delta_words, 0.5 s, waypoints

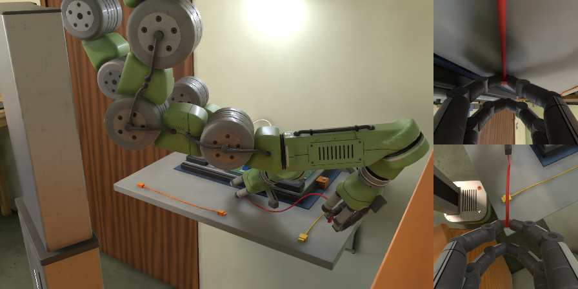R 263 501 782, -25 89 39, 85 0 53, 4, tips 19 -8 145, 18 12 146, -18 5 145, -18 -4 145. L 66 591 1096, -46 61 64, -81 0 -58, 5, tips 18 8 146, 18 -13 146, -18 -5 145, -18 4 145. Base. Camera 618, 0 38 93, 100 0 0

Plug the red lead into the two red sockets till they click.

R left 7 down 2 away 44 close 4t500538471i500445443m500451449r500548448 L left 9 up 41 away 10 tipnear 12 ccw 8 tipright 10 close 5t500473483i500540473m500535474r500466473 B500500500
